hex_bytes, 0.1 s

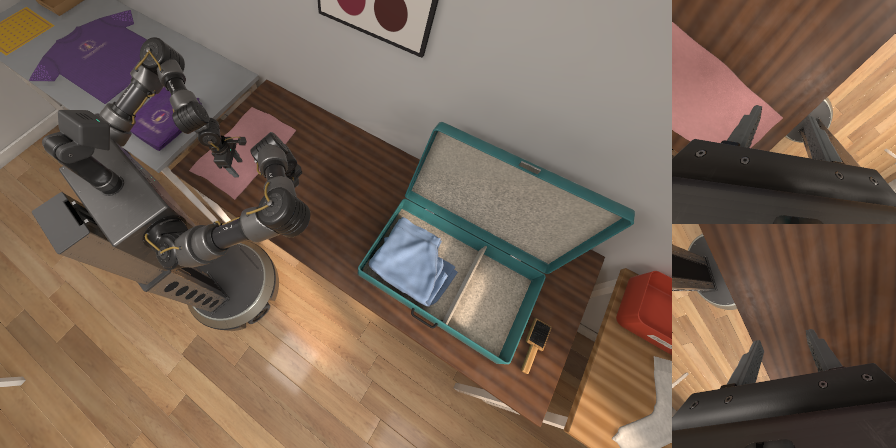R -204 999 574, -7 100 5, 64 0 77, 60. L -423 1020 690, 14 99 -1, -7 0 -100, 60. Base. Camera 1261, -3 92 40, 100 3 0

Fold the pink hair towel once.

7FE7FA80580080080073480080080080080080073680380088D
